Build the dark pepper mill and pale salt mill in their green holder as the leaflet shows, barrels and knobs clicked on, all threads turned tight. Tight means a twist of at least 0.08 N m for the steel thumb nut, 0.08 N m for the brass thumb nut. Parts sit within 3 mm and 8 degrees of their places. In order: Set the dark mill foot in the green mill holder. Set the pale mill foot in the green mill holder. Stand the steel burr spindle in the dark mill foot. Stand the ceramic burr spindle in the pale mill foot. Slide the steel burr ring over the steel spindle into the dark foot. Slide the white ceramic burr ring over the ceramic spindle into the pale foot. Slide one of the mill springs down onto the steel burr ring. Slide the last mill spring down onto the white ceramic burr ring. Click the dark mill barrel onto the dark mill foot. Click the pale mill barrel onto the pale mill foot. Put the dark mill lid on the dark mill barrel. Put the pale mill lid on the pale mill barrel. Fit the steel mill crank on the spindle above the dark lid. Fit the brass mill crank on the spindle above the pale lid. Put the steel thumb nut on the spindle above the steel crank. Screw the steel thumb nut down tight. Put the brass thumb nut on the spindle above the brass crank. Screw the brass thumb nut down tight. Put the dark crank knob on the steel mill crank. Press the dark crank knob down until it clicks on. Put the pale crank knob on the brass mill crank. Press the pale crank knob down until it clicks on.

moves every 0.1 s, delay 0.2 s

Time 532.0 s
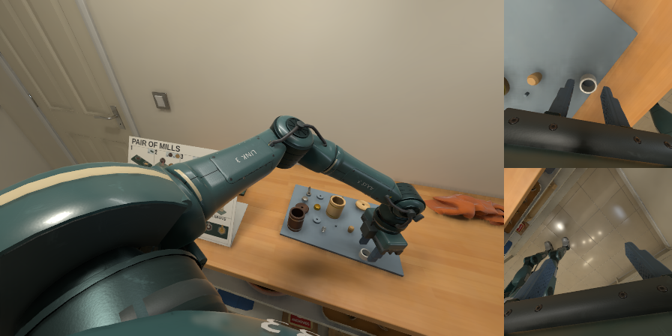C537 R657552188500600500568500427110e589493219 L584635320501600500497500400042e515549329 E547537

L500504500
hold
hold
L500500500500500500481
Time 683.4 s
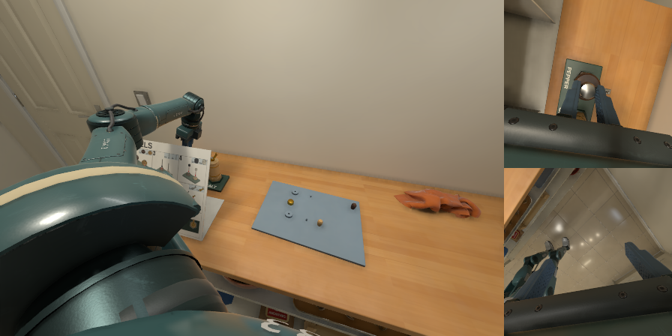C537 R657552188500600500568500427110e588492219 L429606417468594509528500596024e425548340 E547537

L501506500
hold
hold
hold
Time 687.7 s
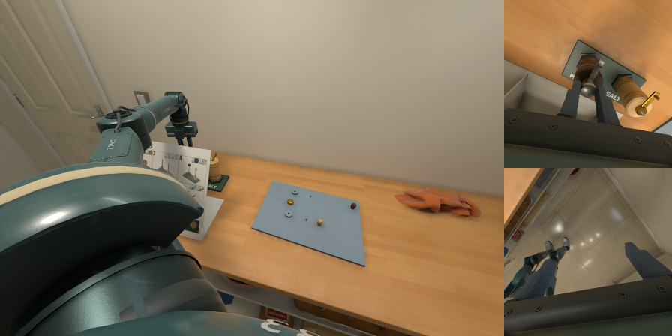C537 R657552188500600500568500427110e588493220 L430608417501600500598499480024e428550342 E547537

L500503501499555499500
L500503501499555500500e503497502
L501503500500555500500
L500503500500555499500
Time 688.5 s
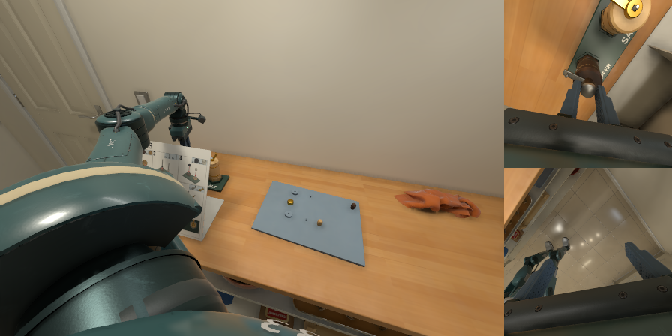C537 R657552188500600500568500427110e588493220 L430609417502600500478501402024e428549342 E547537

L500503501500555500500
L500503501499552500500
L500503501500533500500
L500503500500513500500
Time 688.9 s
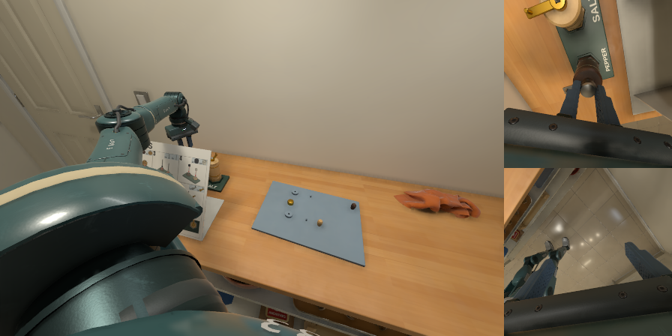C537 R657552188500600500568500427110e588493220 L430609417502600500421501438024e428549342 E547537

L500503500
hold
L500503500500497500510
L500502500500478500507
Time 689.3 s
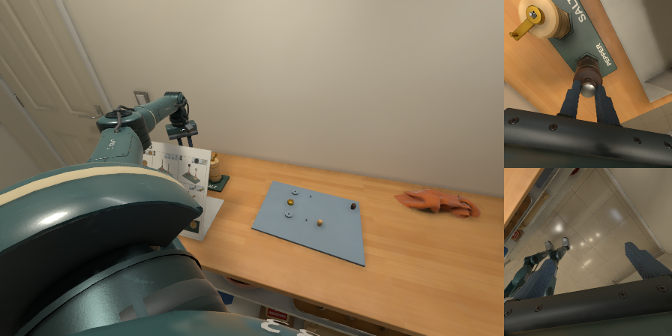C537 R657552188500600500568500427110e588493220 L430609417502600500411502455024e428549342 E547537

L500502500500458500500
L500499500500448500500
L500498500500446500500
L500498500500445500500
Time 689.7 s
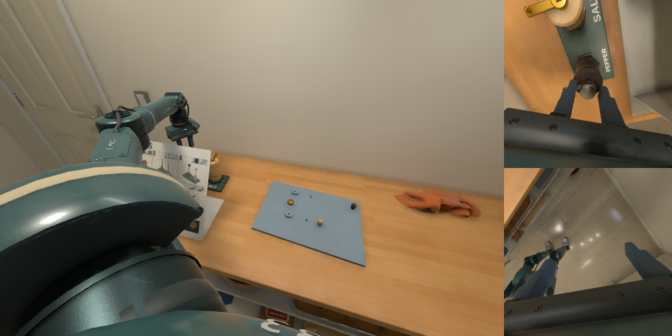C537 R657552188500600500568500427110e588492219 L430609417502600500443501418034e428550342 E547537

L500499500500445500500
L500499500500445500500
L500499500500445500500
L500500500500445500500
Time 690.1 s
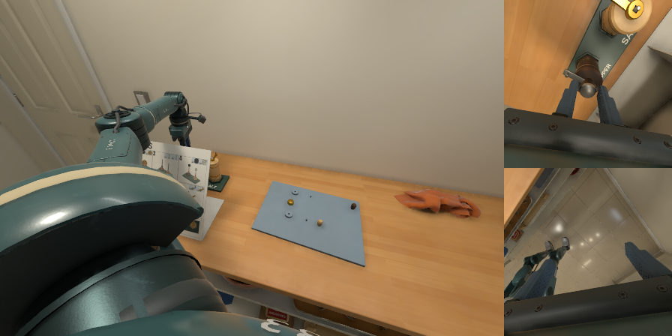C537 R657552188500600500568500427110e588492219 L430609417501600500510500400031e428550342 E547537

L500501500500445500500
L500500500500446500500
L500500500500445500500
L500500500500445501500
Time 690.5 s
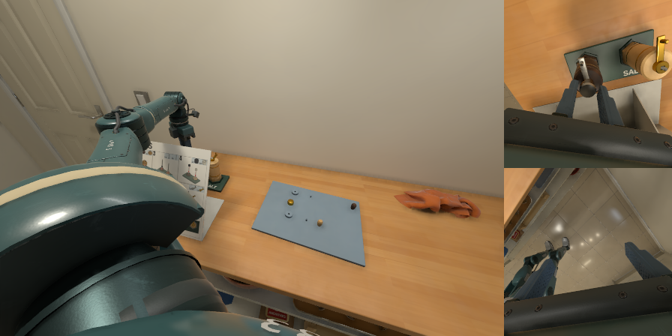C537 R657552188500600500568500427110e588492219 L430609417502600500578499438031e428550342 E547537

L500500500500445501500e501497502
L500500501500446500500
L500500500500445500500
L501500500500445500500
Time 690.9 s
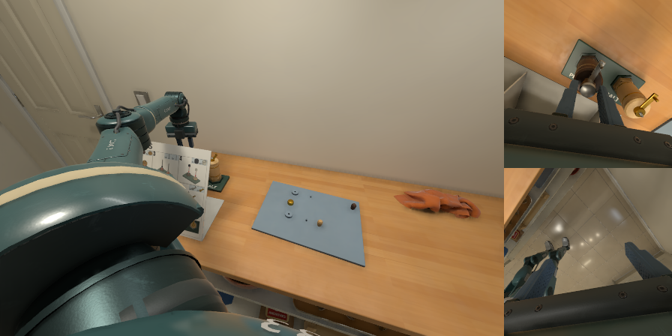C537 R657553188500600500568500427110e588493219 L430609417501600500599499513031e428550342 E547537

L500500500500445500500
L500500500500446500500
L500500500500446500500
L500500500500445500500
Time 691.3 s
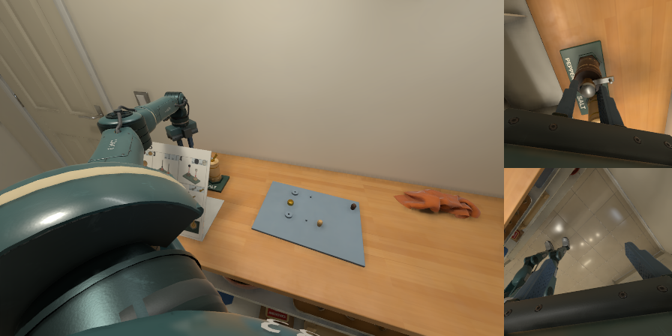C537 R657553188500600500568500427110e589493219 L430609417501600500560499580031e428550342 E547537

L500500500500445500500
L500500500500445500500
L500500500500445501500
L499500500500446501500
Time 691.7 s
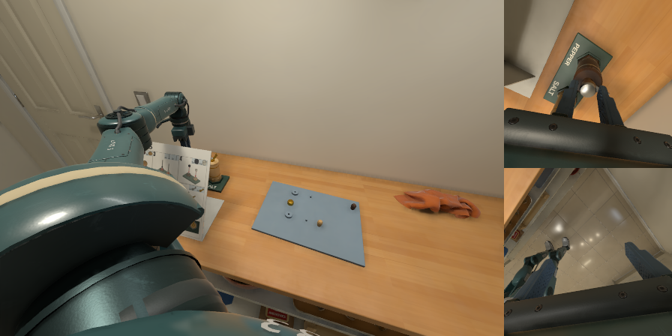C537 R657553188500600500568500427110e589493219 L430609417502600500474501597031e428550342 E547537

L500500500500453500486
L500501499500489499500
L500502500500530499500
L500503500500551500500
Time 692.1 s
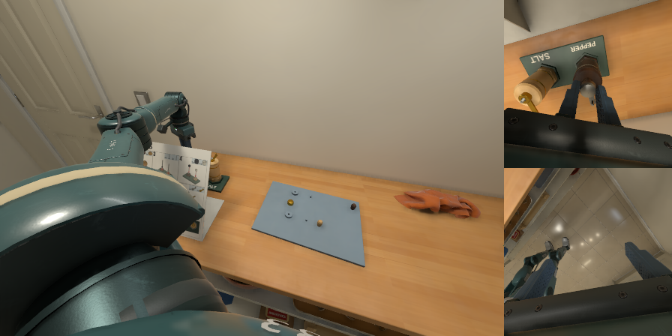C537 R657553188500600500568500427110e588493219 L430609417501600500425501566024e428550342 E547537

L500503500500555500500
L500504500499556500492
L500505500499556500500
L500505500500555500500
